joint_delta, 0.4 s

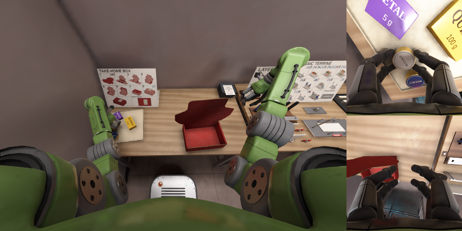R joints 31 20 79 13 81 -161 130, 522 -417 271, -1 17 -98, 8 -98 -17, 30, tips 18 -23 147, 18 23 147, -18 23 147, -18 -23 147. L joints 30 3 53 38 37 -114 83, 494 433 30, 0 1 -100, -25 -97 -1, 39, tips 19 27 147, 18 -28 147, -18 -27 147, -18 26 147. Torso joints 749. Base. Head 0 57. Camera 104 0 782, 54 0 -84, 0 -100 0

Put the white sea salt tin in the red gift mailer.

R500500500500500500500501i500500500m500500500r500500500 L500500500500500500500482t500488496i500517495m500515495r500483494 B500500500
